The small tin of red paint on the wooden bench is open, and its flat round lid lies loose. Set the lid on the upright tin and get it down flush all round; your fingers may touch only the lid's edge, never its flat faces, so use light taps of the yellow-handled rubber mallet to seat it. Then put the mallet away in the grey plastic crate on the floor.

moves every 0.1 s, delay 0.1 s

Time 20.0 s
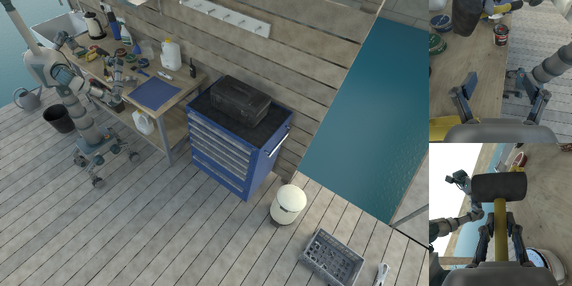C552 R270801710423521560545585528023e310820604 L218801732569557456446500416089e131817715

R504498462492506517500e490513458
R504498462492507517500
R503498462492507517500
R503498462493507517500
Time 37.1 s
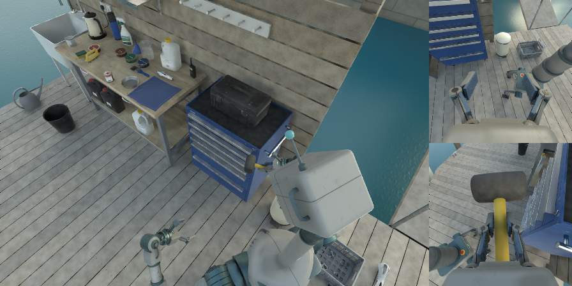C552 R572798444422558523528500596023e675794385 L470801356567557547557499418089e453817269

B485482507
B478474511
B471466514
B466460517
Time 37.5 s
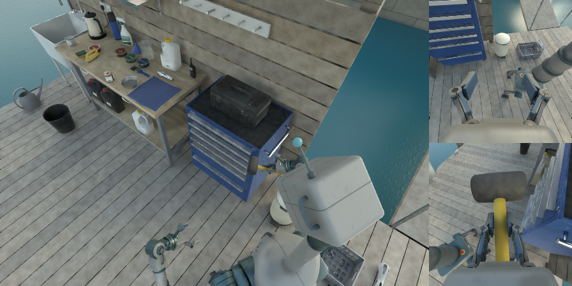C552 R580798440421558521525500597023e686794384 L481801349566557549560499420089e467817262

B462455519
B459452521
B456451521
B456450522
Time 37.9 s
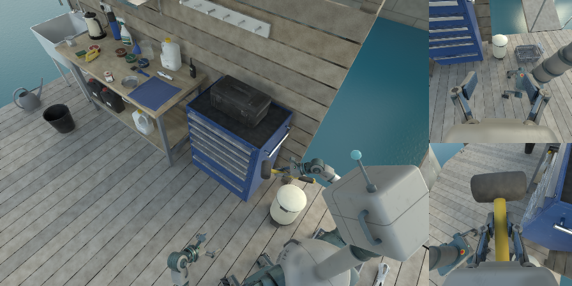C552 R600798434420557516519500598023e707794384 L506801337563558552564500423089e496817249

B457451522
B459453520
B462456518
B466461516
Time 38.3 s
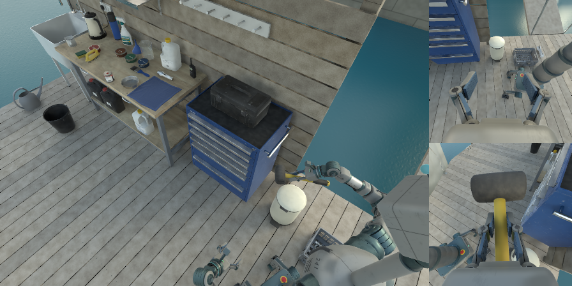C552 R620798427419557510513500599023e727794385 L533801325559558557570500428089e526817237

B472467514
B479475511
B486483508
B493492504
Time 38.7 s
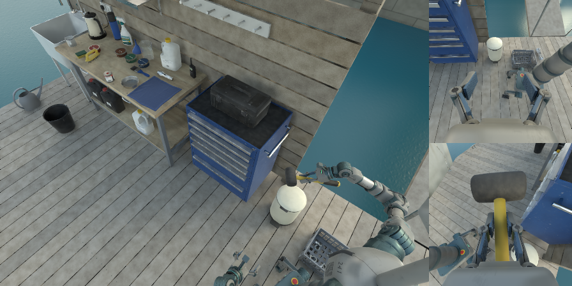C552 R629798426418557508510500600023e739794387 L545800321557558558572500430089e543817232

hold
hold
hold
hold
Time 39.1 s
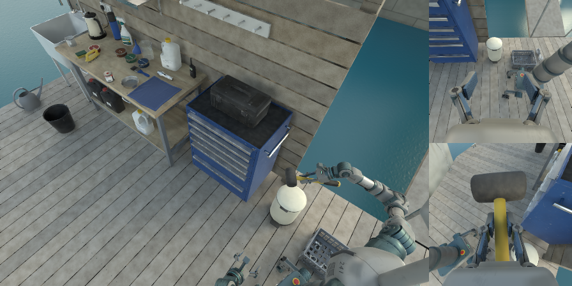C552 R627798425419558508509500600023e739794387 L543801320557557558572499430089e543817231

hold
hold
hold
hold
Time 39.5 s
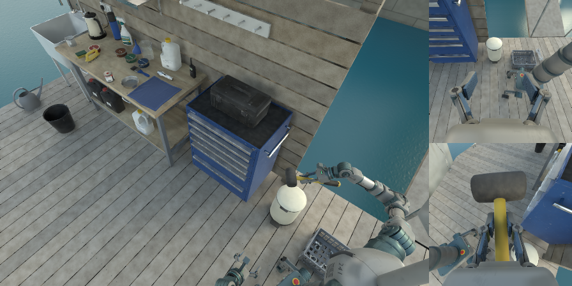C552 R629798426418557508510500600023e740794387 L545801320557558558572500430089e543817232

hold
R508506497
R516517496500501501500
R525530495500503501500
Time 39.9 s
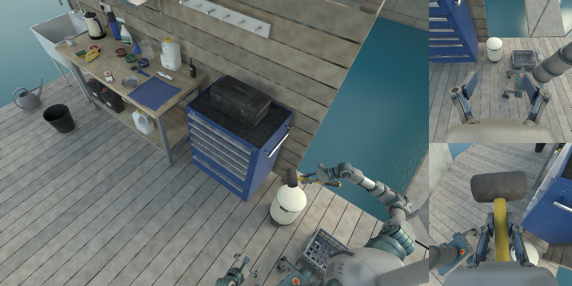C552 R632802425418557508510500599023e743794383 L544801320557558558572500430089e543817232

R531538495500503500500
R533541494500503500500e522504469
R533542494500503500500e517508468
R533542494500503499500e514511467
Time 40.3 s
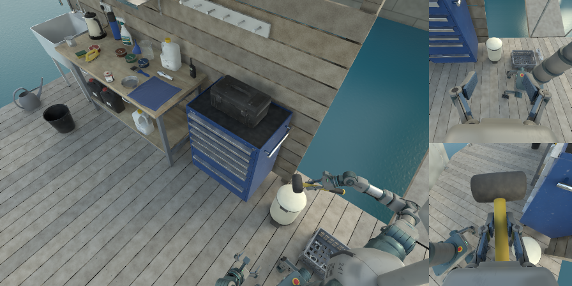C552 R645820423418557512514500599023e754795370 L545801320557558558572500430089e543817231

R533542494500503499500e511512467
R533541493500503500500e508514466
R534541492500504500500e506513466
R534540490499505499500e505512466
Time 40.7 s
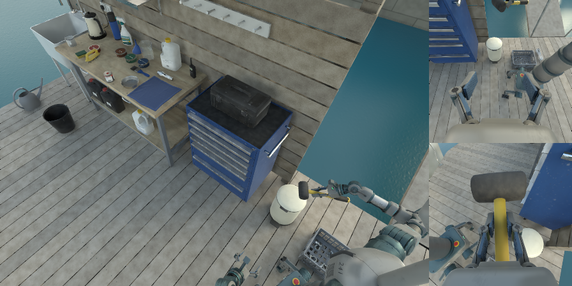C552 R659839421420557516519500598023e758800354 L545801320557558558572500430089e543817232

R534539487499505499500
R535538485499505499500
R535536483499506498500
R535534481499507498500
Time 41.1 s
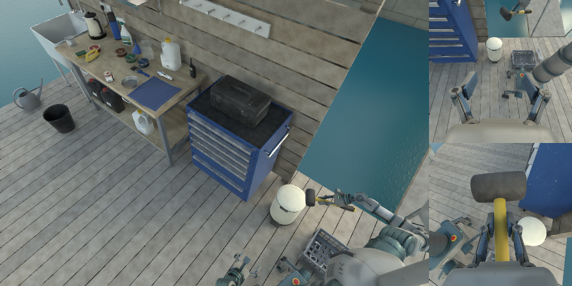C552 R675856415423560521527501596023e760804339 L545801320557558558572500430089e543817232

R536533479499508498500
R537532476499509497500
R536530475499509497500
R536528473498509497500
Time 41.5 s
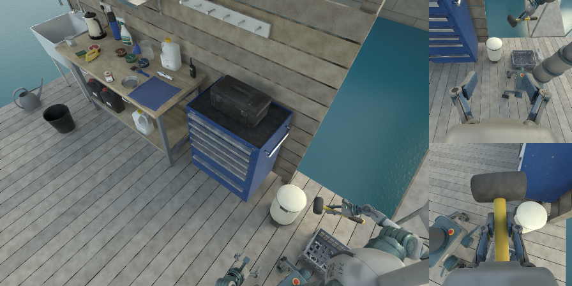C552 R691871406428563530539501592023e760805323 L545801320557558558572500430089e543817232

R536526471498510497500
R537525469498511496500
R537524468498511496500
R537524468498511496500
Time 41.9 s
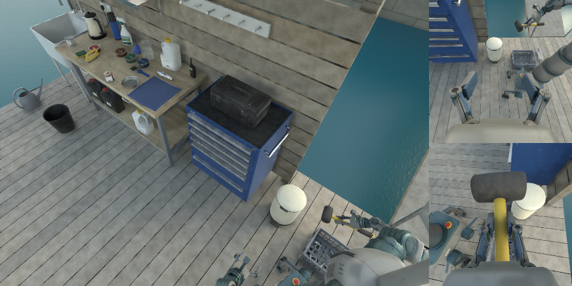C552 R707883393438568538553502585023e758803307 L545801320557558558572500430089e543817232

R536524469498511496500
R535524469498511496500
R534522471498510497500
R526515478498508498500
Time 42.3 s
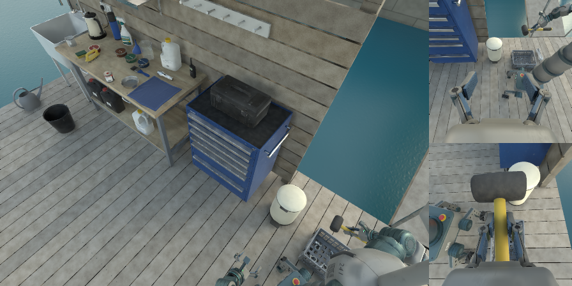C552 R723894380448573545566501575023e753803295 L545801320557558558572500430089e543817232

R516509486499505498500
R507504493
hold
R500497500
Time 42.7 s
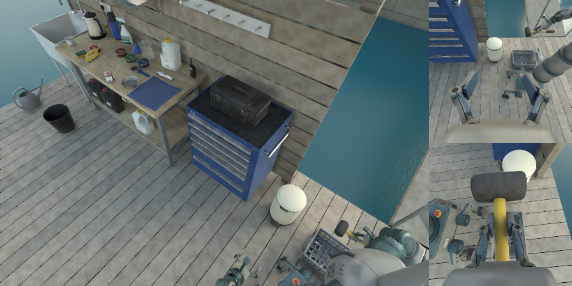C552 R727897377452574546570500572023e751803292 L545801320557558558572500430089e543817232

hold
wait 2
R500498501
hold
hold
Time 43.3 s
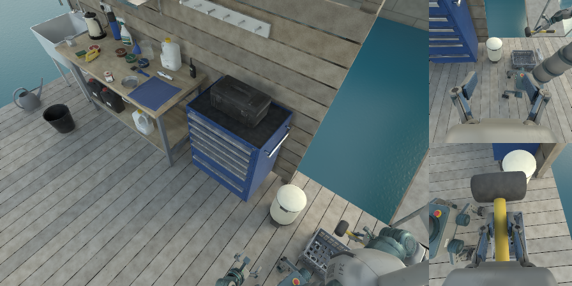C552 R727897377452574546569500572023e751803292 L545801320557558558572500430089e543817232

hold
R499498500 L500500499
R499500500 L500502499
R500504500e499506499 L500505500e498503497
R501508499e500509499 L500509500e496506496
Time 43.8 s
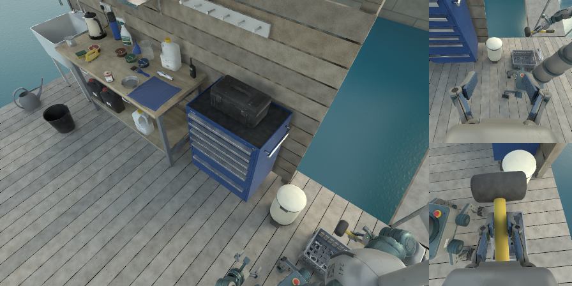C552 R727898377452574546569500572023e751805293 L545801320557558558572500430089e543818231

R500511499e501512499 L500512499e497510496
R500513500e501514500 L500514499e498513497
R500516500e500517500 L500518499e498516497
R500519499e499520500 L500521500e499518497
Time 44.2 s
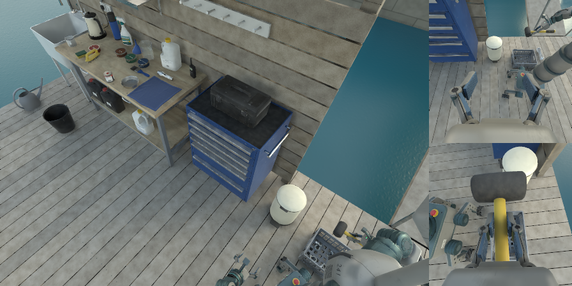C552 R727905377452574546569500572023e751811293 L545808320557558558572500430089e542823229

R500522499e498522500 L500524500e501520497
R501523499e497523501 L500525499e501521497
R501522500500501500500e498522500 L500523499e500520497
R501520499e498520500 L500522500e499520498
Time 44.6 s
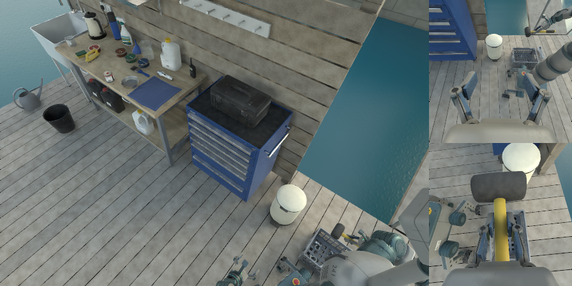C552 R727915377452574546570500572023e751821294 L545819320557558558572500430089e542832228

R500518499e498519500 L499521500e499519499
R500518499e498519500 L499520499e499519499
R500518500e498520500 L500520499e499519499
R501519500e497520500 L500520499e499520499
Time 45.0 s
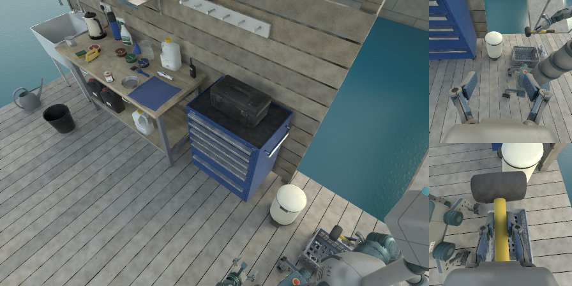C552 R727925377452575546570500572023e750829294 L545828320557558558571500430089e542840227

R501519499e497520500 L500521500e499520499
R500519499e498519500 L500520500499500499500e499520499
R500517499e498518500 L500519499e499519500
R500516499e497518500 L500518499500500500500e500519499
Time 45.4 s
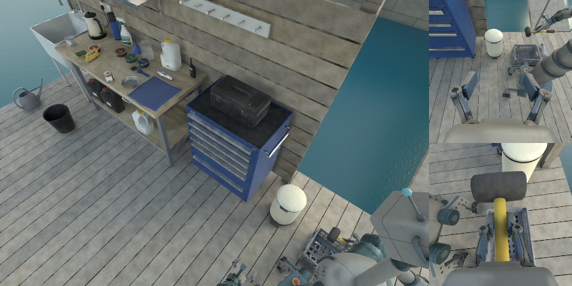C552 R727934377452575546570500571023e749837295 L544837320558558558572498430089e542849227

R501517499e497519500 L501519499e500519499
R500519499500500500500e496520501 L501520499e500520499
R500519499e496520501 L500520499e500520499
R500518499e496519500 L500520500e500520500
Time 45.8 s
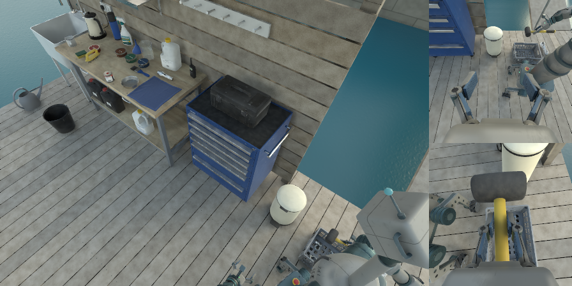C552 R727943376453575546570500572023e748846295 L545846320558558558572499430089e542857226

R501517499e496519500 L500519500e499520500
R501519499e495520501 L500520499e500521500
R500519499e495520501 L500521499e500520499
R500518499e496519501 L500520499e500520500
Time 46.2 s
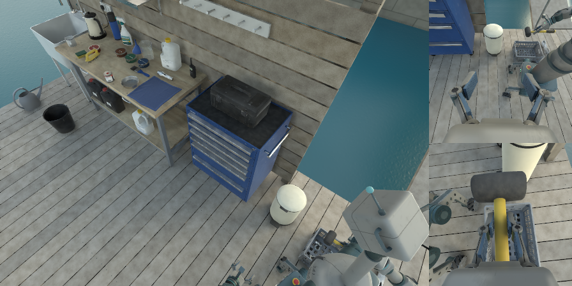C552 R728952376453575546570500572023e747854296 L545856320558558558572499430089e542866226

R501517499e496518501 L500518499e499520500
R501519499e495520501 L500520499e500521500
R501520500e494521502 L501522499e500521500
R500520500e494521502 L501522500e501522500
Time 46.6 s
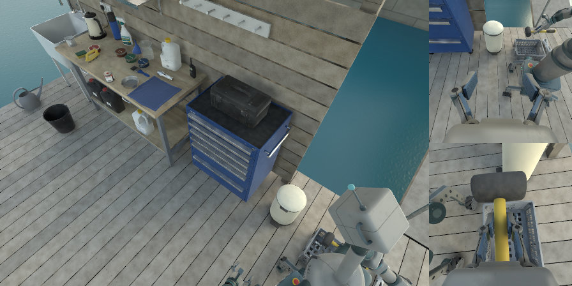C552 R728961376453575546570500572023e745862297 L544865320558558558571499430089e542875226

R500518499e495519501 L500519500e500521501
R500518499e494519501 L500519499e500520501
R501519499e494520502 L500520499e501520500
R501519499e494519502 L501520499e501520500
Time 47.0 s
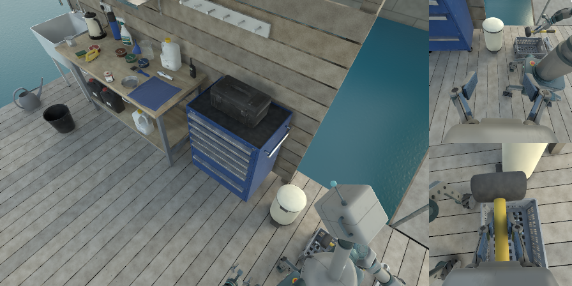C552 R728970376453575546570500572023e743871298 L544874320558558558572499430089e542884226

R500518500e494519502 L501519499e500520501
R500518499e494519502 L500519499e500521501
R500519500e494520502 L500520499e501521501
R500520500e493521503 L500521499e502521501
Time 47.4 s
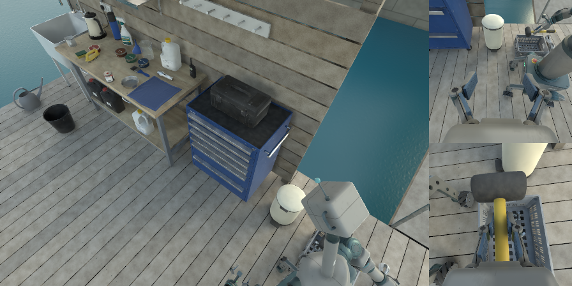C552 R728979376453575546570500572023e740879299 L544883320558558558571499430089e543893226

R500518500e494519503 L501519499e501520501
R500518500e494519502 L501519499e501521501
R500519500e493520503 L501520499e501522502
R500519500e493520503 L500519500e501522502
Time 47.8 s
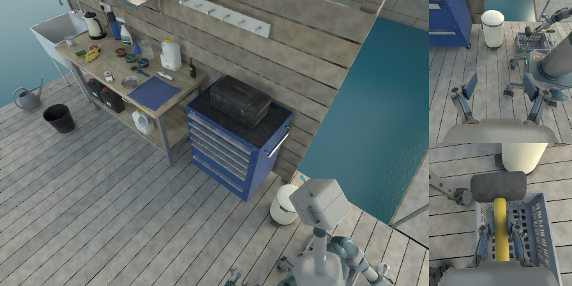C552 R727988376453575546570500572023e738888301 L545892320558558558571499430089e544902226

R500516500e494518502 L500516500e500520502
R500513501501500501500e495515502 L500513499e499518502
R499509501e496512501 L501510499e499515501
R499506501e497509501 L501506499e499510501
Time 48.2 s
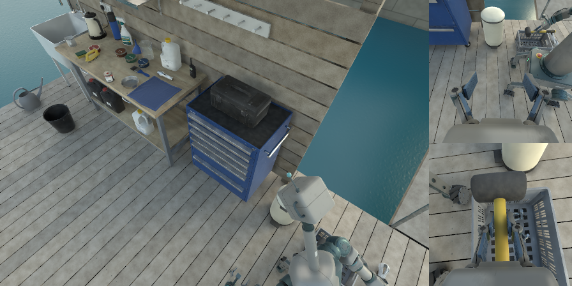C552 R727996377452575546570500572023e736895302 L544899320558558558572499430089e543910227

R500503501 L501503499501500500500e500506501
R500500500501500501500 L500500499e501503501
hold
hold
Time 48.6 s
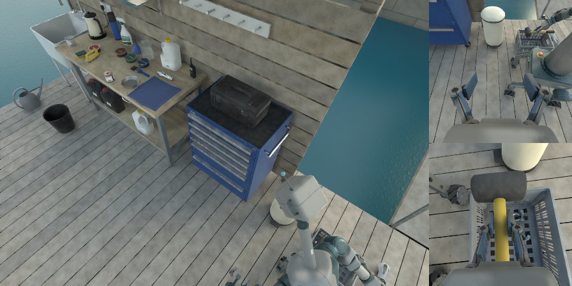C552 R727997377452574547570500572023e735896302 L544900320557557558572500430089e544912228

R501499499
hold
R501499499 L501501499
R502502498e500502501 L501505499e501509504
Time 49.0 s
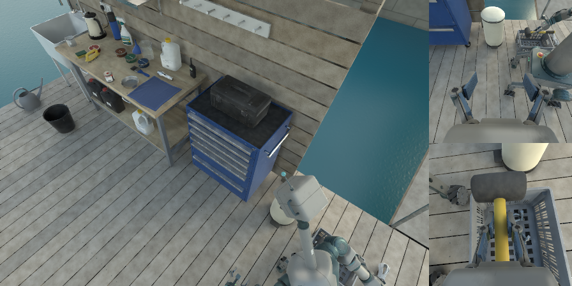C552 R727997377452574547570500572023e735897302 L544901320558557558572499430089e544912227

R502506498500500500500e500505501 L500509499e501517508
R500507499 L500507500e501517508
R498502502501500501500 Le500509506
L501498499
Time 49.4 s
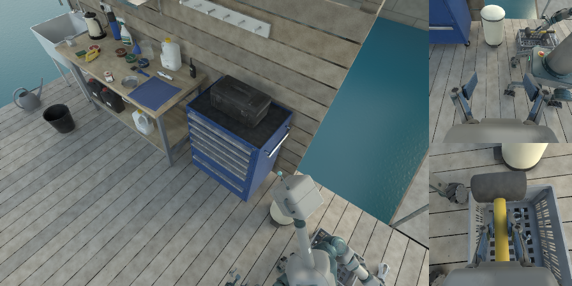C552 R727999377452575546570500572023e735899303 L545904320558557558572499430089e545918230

hold
hold
hold
R505502502498499497500
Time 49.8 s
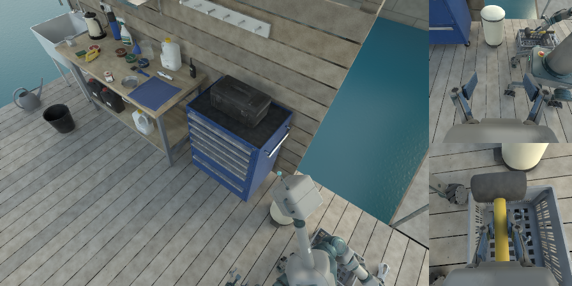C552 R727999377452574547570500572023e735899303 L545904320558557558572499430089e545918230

R510508505495499494500
R515514508491498490500
R518520509489498488500
R517529509488498487500
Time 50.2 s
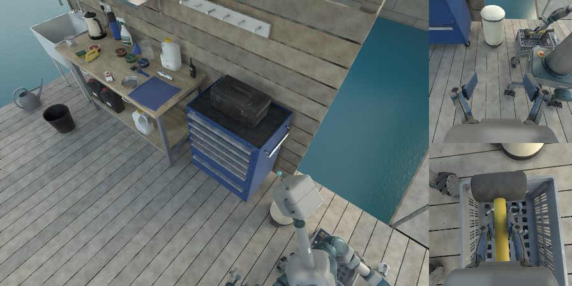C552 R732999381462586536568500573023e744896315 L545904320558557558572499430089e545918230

R515538507488498487500
R511545505490498489500
R506548502493499492500
R502546499495500494500
